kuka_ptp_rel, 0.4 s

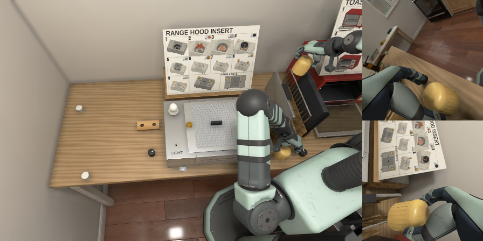R joints 165 50 51 115 72 -15 -51, 455 -281 342, 6 -22 -97, 96 27 0, 49, tips 13 8 105, 20 70 106, 5 70 105, -8 35 47. L joints 127 -14 52 115 -4 -13 -80, 220 -147 80, -1 0 -100, 57 82 0, 70, tips 13 2 104, 20 -80 105, 5 -81 105, -9 -34 55. Torso joints 742. Base. Camera 99 439 975, 44 -21 -87, -42 -91 1

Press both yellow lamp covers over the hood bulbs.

R: PTP_REL {A1 -0.08, A2 0.08, A3 -0.04, A4 0.14, A5 -0.07, A6 0.15, A7 0.07}
R: GRIP(34.4)
L: PTP_REL {A1 -4.90, A2 -0.58, A3 -0.94, A4 -1.11, A5 2.28, A6 2.13, A7 -3.09}
L: GRIP(59.6)
L: SET_thumb({thumb_x 0.0, thumb_y -6.4, thumb_z 0.1})
L: SET_index({index_x 0.0, index_y 4.3, index_z 0.0})
L: SET_middle({middle_x 0.0, middle_y 5.3, middle_z 0.0})
SET_torso({t1 1.0})
